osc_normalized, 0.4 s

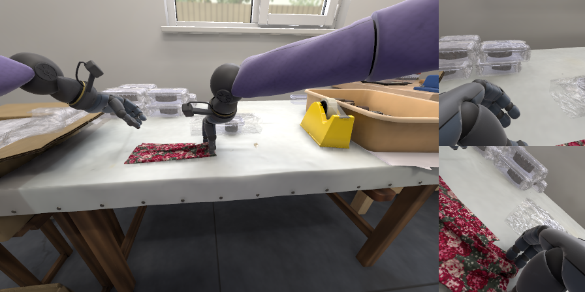R 676 -23 776, -1 5 -100, 99 10 0, 46, tips 17 11 106, 26 73 106, 7 73 106. L 723 181 837, 5 -62 -78, -99 -11 3, 30, tips 16 -18 105, 26 -63 106, 7 -63 106. Head -6 27. Camera 263 -8 988, 88 -9 -46, -10 -100 0

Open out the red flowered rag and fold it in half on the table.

[0.025, 0.004, -0.001, 0.000, 0.000, 0.000, -0.53, 0.000, -0.045, -0.006, 0.000, 0.029, 0.000, 0.000, 0.029, -0.006, 0.000, 0.000, 0.000, 0.000, 0.000, 0.000, 0.27, 0.000, 0.000, 0.000, 0.000, 0.000, 0.000, 0.000, 0.000, 0.000, 0.000, 0.000]
